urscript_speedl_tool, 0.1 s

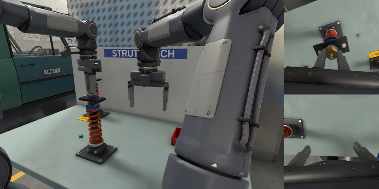R 19 196 561, 0 100 0, 95 0 -33, 110. L -206 161 657, 0 100 0, -66 0 75, 27. Base. Camera 455, 0 27 96, 100 1 0

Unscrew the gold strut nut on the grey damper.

speedl(in_tool([0.002, 0.004, 0.001, 0.00, 0.00, 0.00]), a=5) # right
rq_move(0) # right
speedl(in_tool([-0.003, -0.004, 0.000, 0.00, 0.00, 0.00]), a=5) # left
rq_move(159) # left
set_base([0.000, 0.000, 0.00])
